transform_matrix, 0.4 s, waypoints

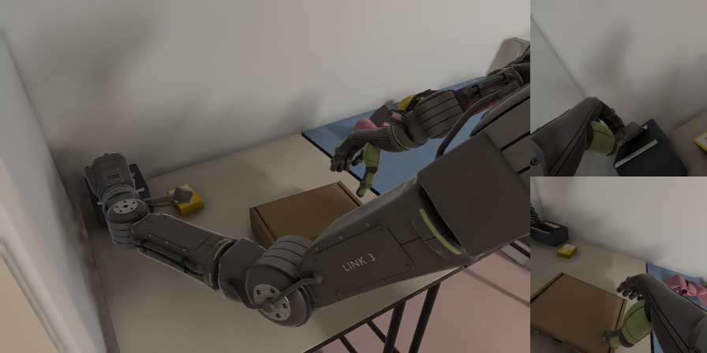R 428 60 122, 7 36 -93, 99 -13 3, 75, tips 15 2 124, 21 92 125, 4 92 125, -13 92 122, -27 91 108. L 686 461 124, 75 -2 -66, -66 3 -75, 0, tips 15 -41 123, 20 -54 124, 5 -54 125, -12 -51 121, -28 -53 109. Base. Camera -69 534 616, 71 -40 -59, -51 -86 -3
right matrix: 0.115 0.991 0.074 0.428 0.921 -0.134 0.365 0.060 0.371 0.026 -0.928 0.122; gripper: 0.075; thumb: 0.015 0.002 0.124; index: 0.021 0.092 0.125; middle: 0.004 0.092 0.125; ring: -0.013 0.092 0.122; little: -0.027 0.091 0.108
left matrix: -0.034 -0.656 0.754 0.686 -0.999 0.031 -0.018 0.461 -0.011 -0.754 -0.656 0.124; gripper: 0.000; thumb: 0.015 -0.041 0.123; index: 0.020 -0.054 0.124; middle: 0.005 -0.054 0.125; ring: -0.012 -0.051 0.121; little: -0.028 -0.053 0.109
base: 0.000 0.000 0.000

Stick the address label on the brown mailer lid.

right ring: -0.013 0.093 0.122; little: -0.027 0.094 0.107
left matrix: -0.037 -0.748 0.662 0.697 -0.999 0.034 -0.017 0.460 -0.010 -0.662 -0.749 0.182; thumb: 0.015 -0.044 0.122; index: 0.020 -0.052 0.123; middle: 0.005 -0.053 0.124; little: -0.028 -0.052 0.109
